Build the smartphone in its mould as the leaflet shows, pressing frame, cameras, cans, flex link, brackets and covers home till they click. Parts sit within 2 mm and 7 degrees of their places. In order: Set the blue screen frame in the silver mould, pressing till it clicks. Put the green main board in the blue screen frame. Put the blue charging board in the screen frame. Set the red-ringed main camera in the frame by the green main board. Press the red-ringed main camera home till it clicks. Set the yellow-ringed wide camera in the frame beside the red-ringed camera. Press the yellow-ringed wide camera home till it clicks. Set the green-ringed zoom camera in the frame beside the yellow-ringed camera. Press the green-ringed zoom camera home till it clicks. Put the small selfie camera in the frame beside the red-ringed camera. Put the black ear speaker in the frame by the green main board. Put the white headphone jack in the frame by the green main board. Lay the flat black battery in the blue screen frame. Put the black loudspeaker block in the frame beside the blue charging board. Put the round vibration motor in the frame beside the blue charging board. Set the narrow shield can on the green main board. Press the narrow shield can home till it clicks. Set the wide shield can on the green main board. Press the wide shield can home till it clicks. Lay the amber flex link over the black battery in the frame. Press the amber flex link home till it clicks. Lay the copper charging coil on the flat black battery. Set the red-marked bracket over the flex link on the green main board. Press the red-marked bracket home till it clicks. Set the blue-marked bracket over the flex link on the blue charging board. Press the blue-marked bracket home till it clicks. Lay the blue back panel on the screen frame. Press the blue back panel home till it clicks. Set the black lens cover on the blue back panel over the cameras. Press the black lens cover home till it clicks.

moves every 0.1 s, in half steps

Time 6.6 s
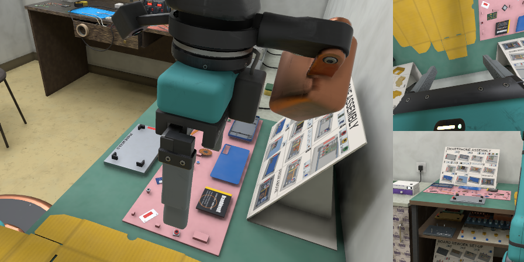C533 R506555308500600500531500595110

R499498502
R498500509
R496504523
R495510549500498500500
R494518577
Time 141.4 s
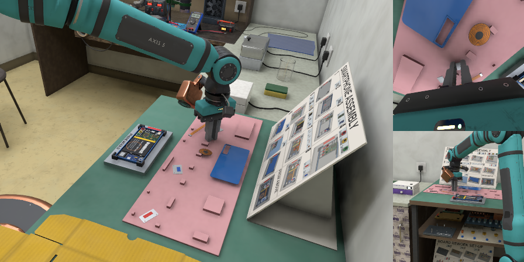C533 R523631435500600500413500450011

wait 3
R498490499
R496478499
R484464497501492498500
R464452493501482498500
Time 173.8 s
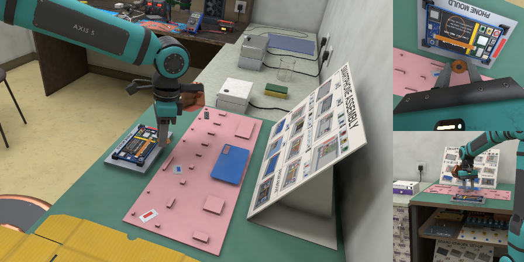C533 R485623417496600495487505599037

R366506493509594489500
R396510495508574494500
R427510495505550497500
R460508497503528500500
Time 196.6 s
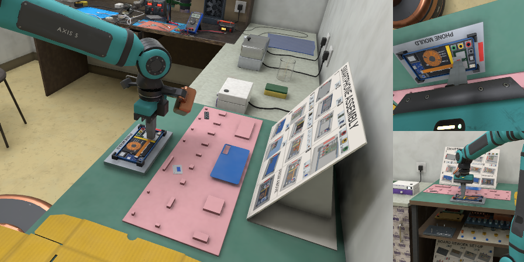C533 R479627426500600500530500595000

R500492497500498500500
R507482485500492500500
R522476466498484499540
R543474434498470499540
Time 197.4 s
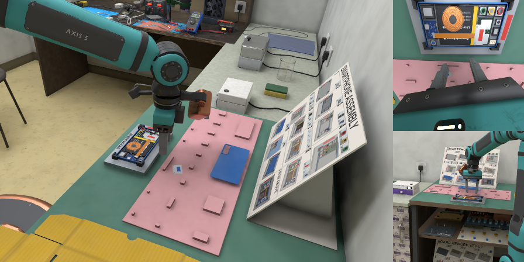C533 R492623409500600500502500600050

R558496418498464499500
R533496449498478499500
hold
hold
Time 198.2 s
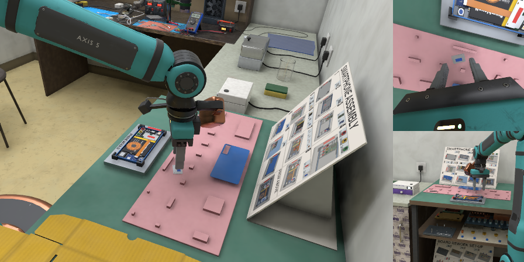C533 R500623398500600500485500599050

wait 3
R497508500500500500490
R497518500
R497534500
R498540499
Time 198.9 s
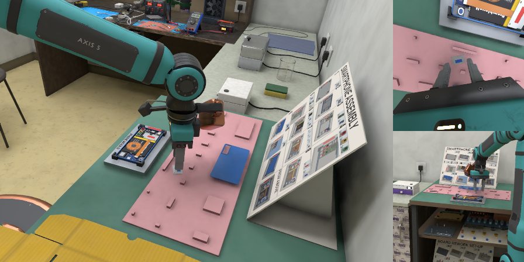C533 R500626398500600500485500599040

R498536499
R498526499
hold
hold
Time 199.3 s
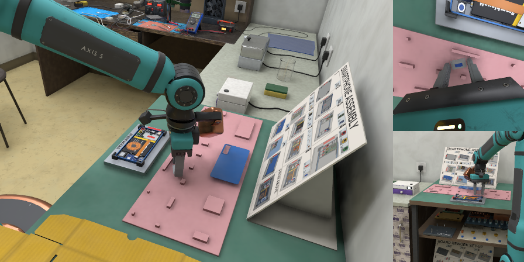C533 R500631398500600500485500599040

hold
R498500499498500499497
hold
R498500499498504499500
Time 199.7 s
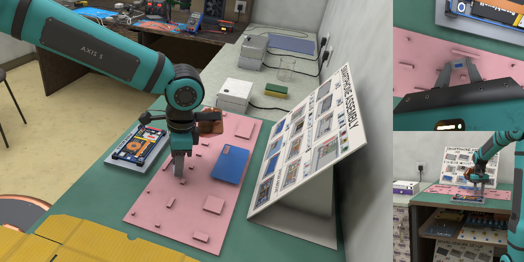C533 R500631398500600500485500599037

R498500496498508499500
R500500494498516499500
R500500494498526499500
R501500493498538499500
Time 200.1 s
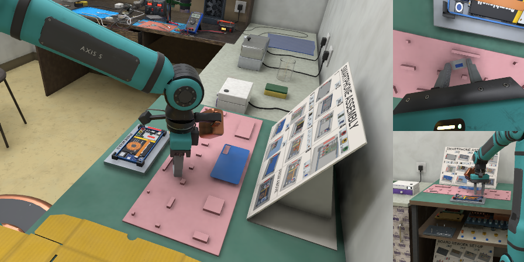C533 R500631398500600499490501599037

R498500493500548500500
R497500492500554500500
R497500492499556502500
R495500490497554500500
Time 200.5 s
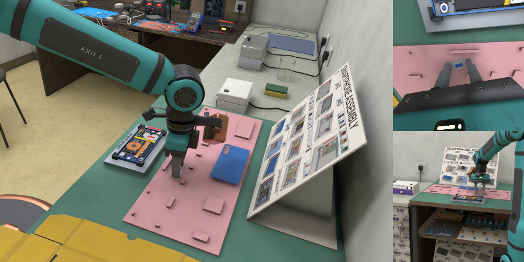C533 R500631397500600500515500599037

R495500490497554500500
R495500490498554499500
R495500490500556500500
R495500490500556500500
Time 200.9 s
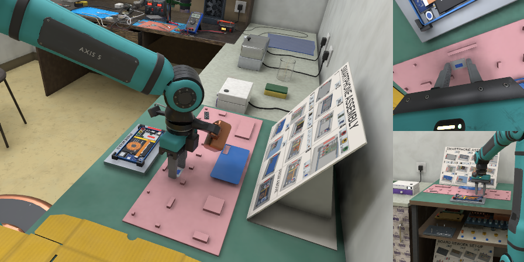C533 R500631396500600499546501589037

R492500491500554500500
R488500487500546500500
R482500484499536502500
R477500478499524502500
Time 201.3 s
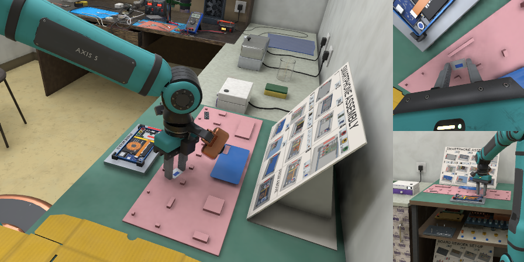C533 R499631394499600500567501574037

R473500474
R471500472500508500500
R469500471498510499500
R473500476498516499500
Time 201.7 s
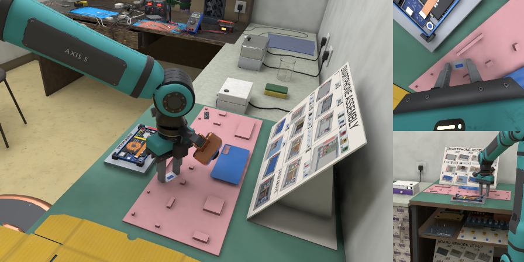C533 R495631391499600500572501570037

R476500479499526502500
R482500484499534502500
R482500487499540502500
R481500489500538500500
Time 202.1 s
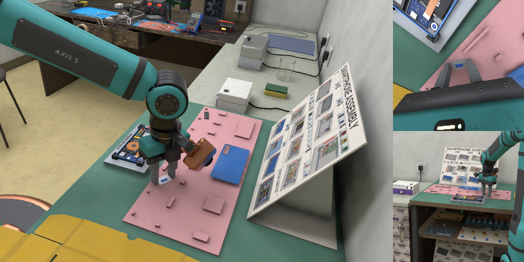C533 R492631388499600499580501559037

R478500489500534500500
R475500486500526500500
R472500486499522502500
R472500486499526502500
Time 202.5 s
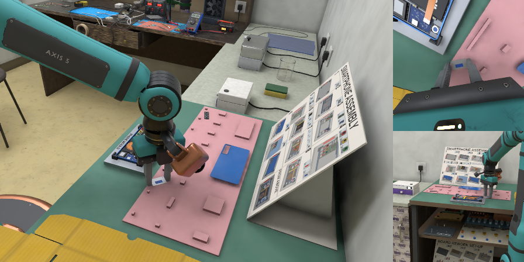C533 R488631386499600500590501543037

R476500488499532502500
R484500491500544500500
R490500494500552500500
R494500498500560500500
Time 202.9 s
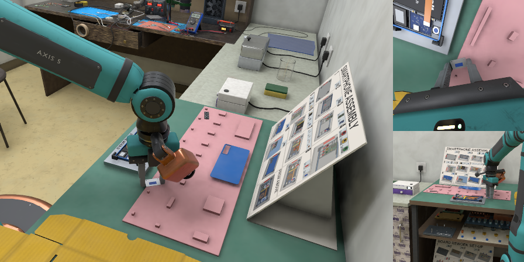C533 R486631384499600500597501524037

R496500499499564502500
R497500500499566502500
R496500502500564500500
R496500502500556500500
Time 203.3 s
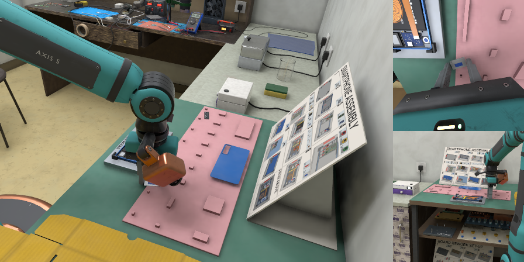C533 R485631384499600500599501490037

R493500502500546500500
R493500502500532500500
R493500502500520500500
hold
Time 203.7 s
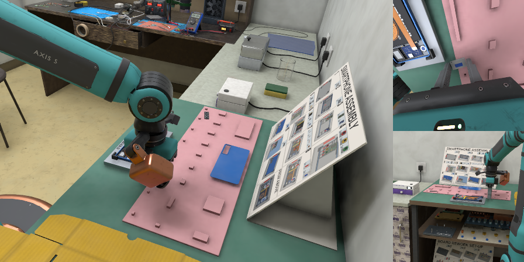C533 R485631385499600500595501470037

hold
hold
hold
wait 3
R497492500500500503503
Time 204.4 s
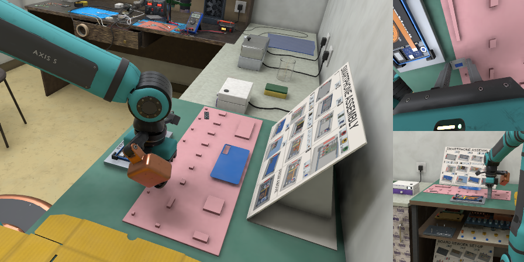C533 R484631385499600500595501467037

R497480500
R497466500500494500500
R497456500500482497500
R496458502498462493500
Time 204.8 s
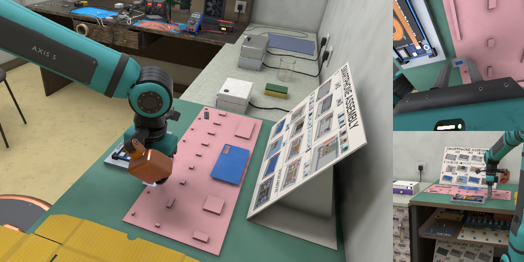C533 R484628385499600500595501469040

R494466500496442489500
R493478502493424486500
R490486502492410485500
R489492501489404485500
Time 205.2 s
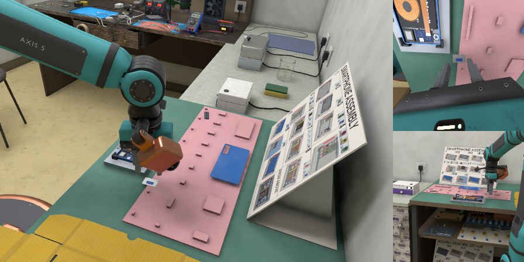C533 R483623385505600498600495506040

R489494501486402485500
R490494502483402486500
R489494504482400487500
R489494504479400487500
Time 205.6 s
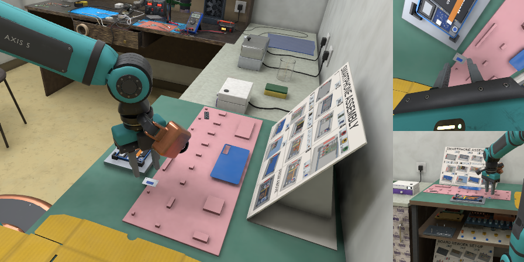C533 R482623385513599496586490550040

R489494504478402489500
R490496502478410489500
R492500501479420490500
R494502500482438493500
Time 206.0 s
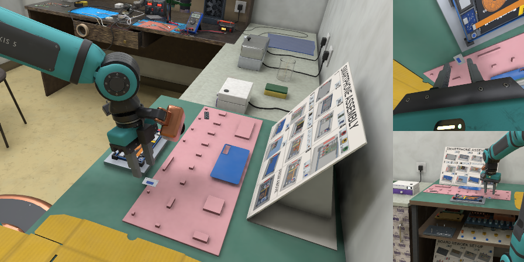C533 R481622386523597493544496590040

R497504500487458494500
R497504500
R499502502497490497500
hold
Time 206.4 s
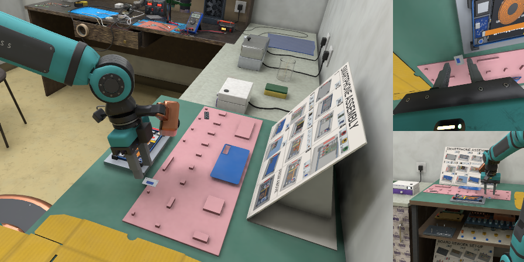C533 R480623386527596492527500596040

hold
hold
R498498499
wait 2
R501508498500500500489
R504518498
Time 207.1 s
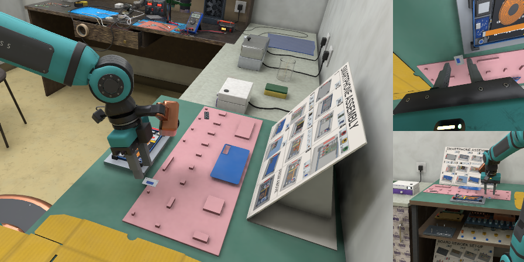C533 R480623386527596493526500597029

R507532498
R510540498500502500500
R507536498
R507526498
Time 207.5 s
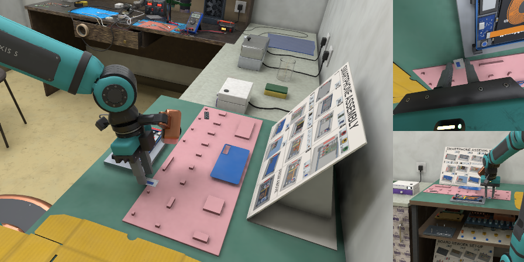C533 R482629385527596492527500596029

R503512500500500500500
hold
hold
hold
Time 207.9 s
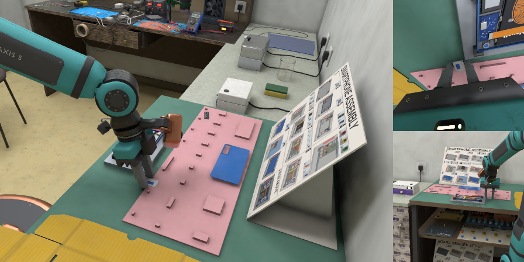C533 R483631385527596492527500596029

R498498499500500500492
hold
hold
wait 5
R496488502
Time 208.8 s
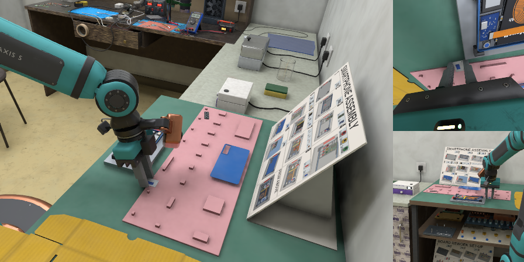C533 R483631385527596492527500596023

R492478503
R482462511
R473452522
R458452548500502500500
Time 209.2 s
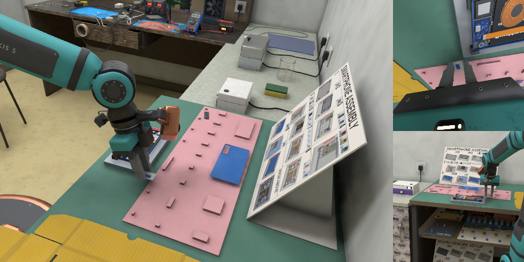C533 R480626387527596492527500596023

R444462574500504500500
R440482591
R443498591500504500500
R460510568
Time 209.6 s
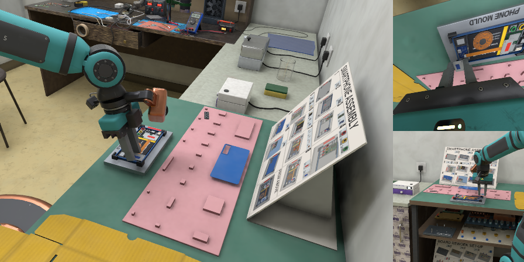C533 R472623400527596491529501596023

R475516544502502501500
R489512522
hold
hold
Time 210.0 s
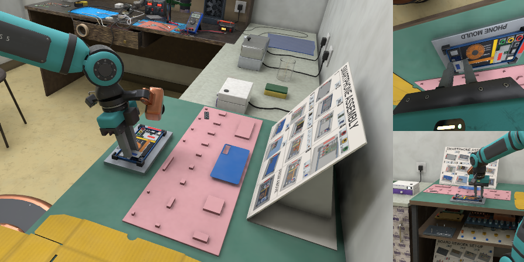C533 R470625404526596492529500596023

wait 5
R497500500
R499502502
R499504502
R499506502
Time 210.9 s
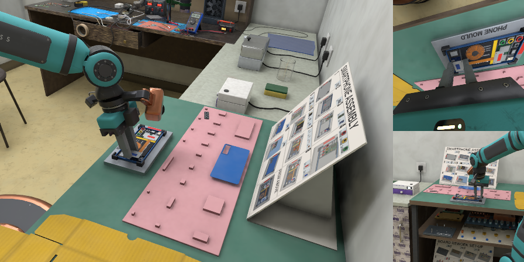C533 R470625404526596492529500596023

hold
hold
hold
hold
R498498499501500498504
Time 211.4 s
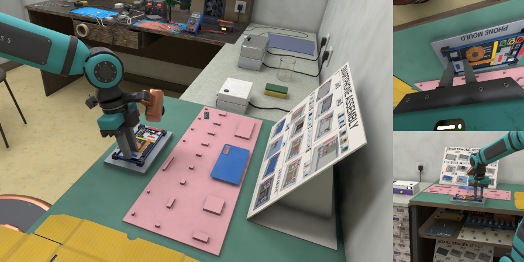C533 R470626405526596492529500596023

hold
R498496499
R497492500
R499490502
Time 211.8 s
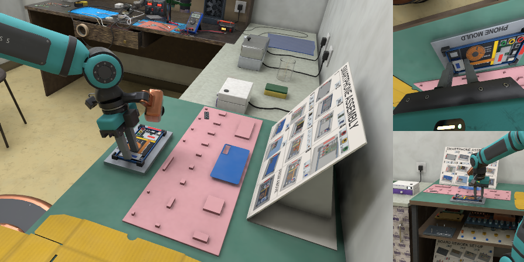C533 R470626404527596492529500596027

R499488502
R499490502
R498492499
hold
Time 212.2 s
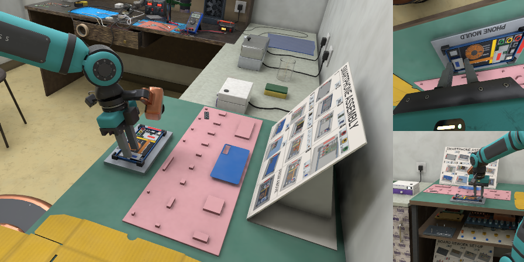C533 R470625405527596492529499596027

hold
hold
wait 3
R501500498503500515473
R504502498508500531500
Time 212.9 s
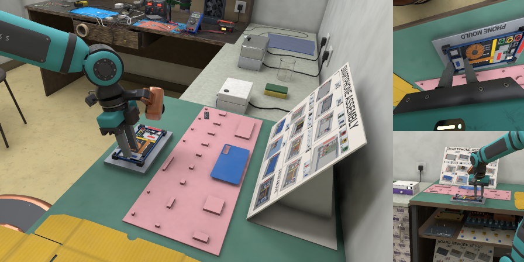C533 R470624404524597493529500596014

R510504498513500543500
R511506499515500544500
R507506498511500533500
R503510500
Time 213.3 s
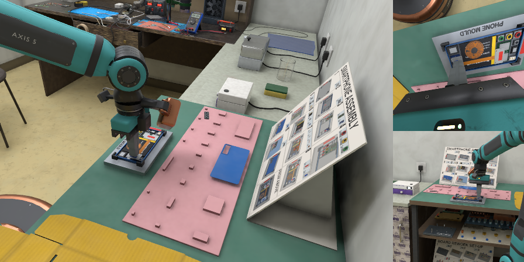C533 R471626404504600499529500596000

R498516499
R497522500500500503500
R497524500
R497528500
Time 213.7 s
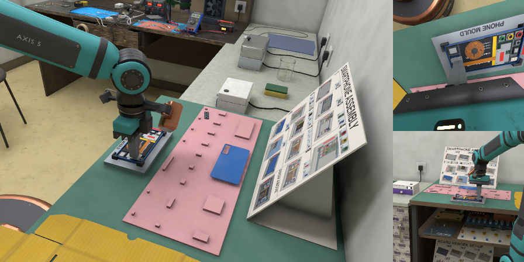C533 R472627404500600500529500596000

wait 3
R497508500
R500492500
R510484501500492500500
R526476501500480500500
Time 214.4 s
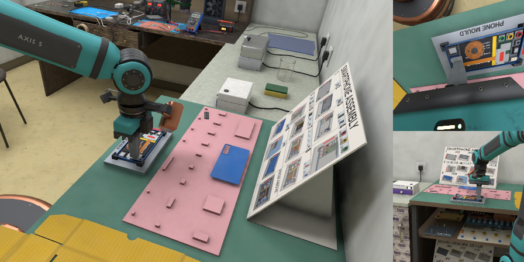C533 R472627404500600500529500596000

R558476503500458500500
R591480505500436500540
R622490505500416500540
R639494507500404500540
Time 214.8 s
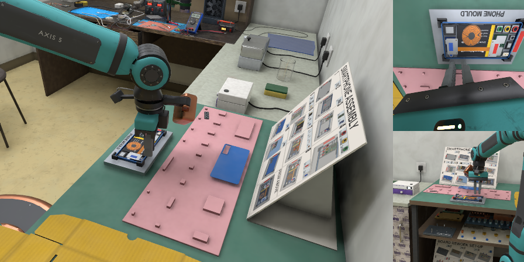C533 R484624405500600500500500600025

R649496507500398500540
R652496507501396498540
R654498506501394498525
R654498506501394498500
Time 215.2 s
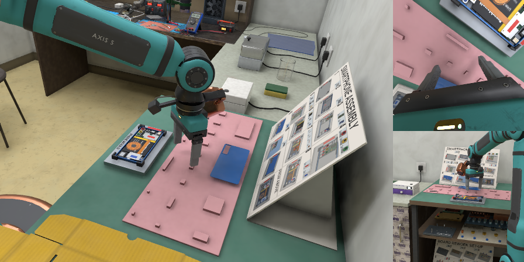C533 R508623406499600500447500585090

R648498506500398497500
R638496505500404497500
R612496504500422497500
R582496502500442500500
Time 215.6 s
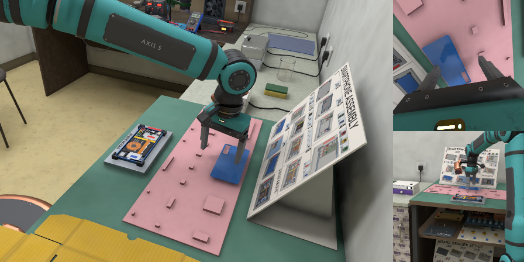C533 R530623407500600500412500547090

R547498501500466500500
hold
R506498500
hold
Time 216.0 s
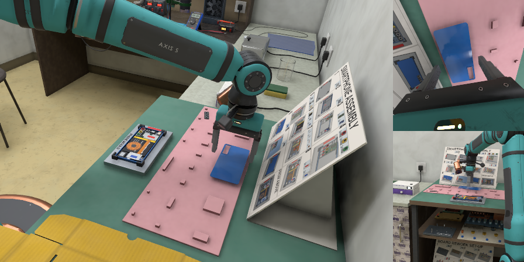C533 R536623407500600500406500533090

hold
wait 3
R498504499500500500490
R498514499
R498526499
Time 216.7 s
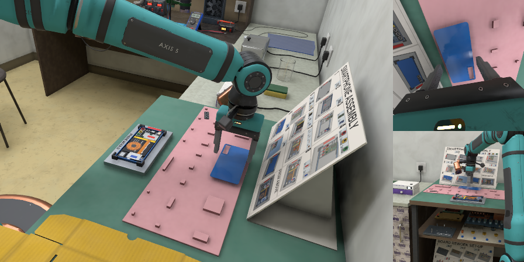C533 R536624407500600500406500533080

R496532499
R496528499
R496520499
hold
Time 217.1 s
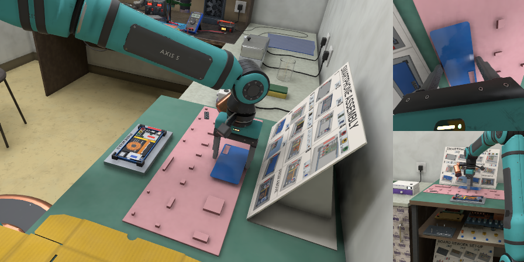C533 R536629407500600500406500533080

hold
hold
hold
R498498499500500500492
hold
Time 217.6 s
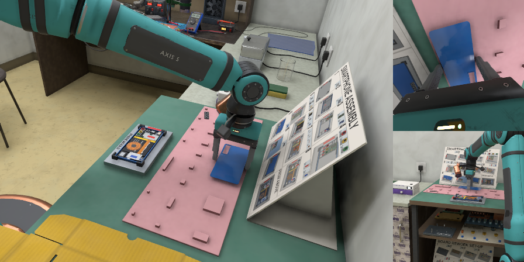C533 R536630407500600500406500533076

hold
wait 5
R498488499
R493480499
R479468500
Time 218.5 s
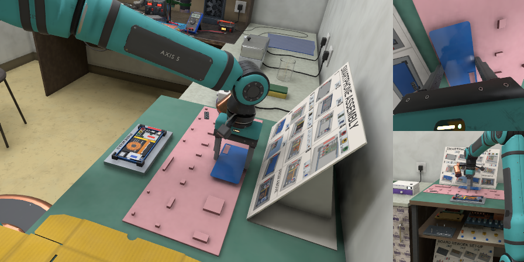C533 R536629407500600500406500533074

R456462499
R422464502501498498500
R391474501
R363484503500496500500
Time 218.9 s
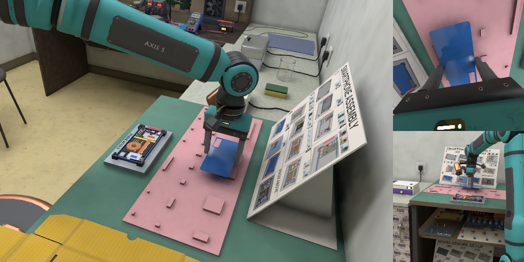C533 R529624407500600500406500533074

R348492501
R340496502500496500500
R340498502
R346498502502498501500
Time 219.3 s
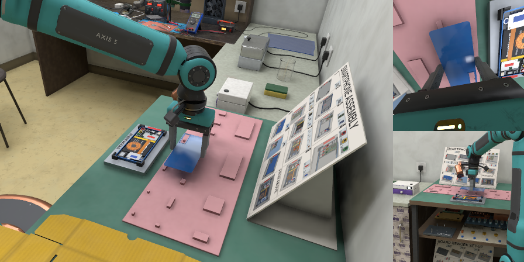C533 R503623408501600500405501531074

R357498501502498501500
R384498500
R413498499
R449498501
